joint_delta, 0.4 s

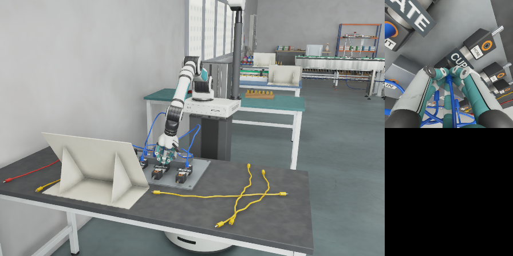R joints -12 59 64 -15 61 107, 725 81 886, -2 -24 -97, 4 -97 24, 13, tips 0 -14 146, 13 -4 148, 8 12 147, -10 12 147, -14 -5 147. Torso joints 704. Base. Camera 2018 824 1499, -87 -40 -29, -42 91 1

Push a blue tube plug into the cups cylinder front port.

R499496502500502500519t500488499i511496498m506508499r493510499l488497499 B500500500
